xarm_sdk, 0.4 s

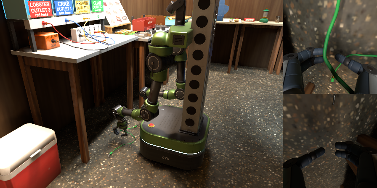R 346 -275 112, 25 -20 -95, 97 -1 26, 22, tips 0 -20 130, 12 20 130, -12 19 131. L 444 97 62, 26 1 -96, -96 1 -26, 23, tips 0 21 129, 12 -20 131, -12 -19 131. Base. Camera -282 1355 1108, 35 -84 -42, -92 -39 1
right.set_servo_cartesian([346.2, -275.0, 112.0, 164.8, 11.0, 86.3])
right.set_gripper_position(151)
right.move_thumb(0.0, -20.0, 129.5)
right.move_index(11.5, 19.5, 130.4)
right.move_middle(-11.5, 19.3, 130.7)
left.set_servo_cartesian([444.0, 96.8, 62.1, -164.7, 0.5, -90.5])
left.set_gripper_position(154)
left.move_thumb(0.0, 20.5, 129.4)
left.move_index(11.5, -19.5, 130.6)
left.move_middle(-11.5, -19.4, 130.8)
base.move(0.0, 0.0, 0.0)

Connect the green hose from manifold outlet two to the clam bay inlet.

right.set_servo_cartesian([372.4, -192.7, 85.3, 168.3, 11.1, 84.7])
right.move_thumb(0.0, -19.5, 129.4)
right.move_index(11.5, 19.0, 130.4)
right.move_middle(-11.5, 18.8, 130.6)
left.set_servo_cartesian([423.5, 196.8, 78.8, -169.6, 6.7, -90.0])
left.set_gripper_position(157)
left.move_thumb(0.0, 20.3, 129.3)
left.move_index(11.5, -19.6, 130.6)
left.move_middle(-11.5, -20.3, 130.7)
base.move(-0.1, 0.0, 0.0)
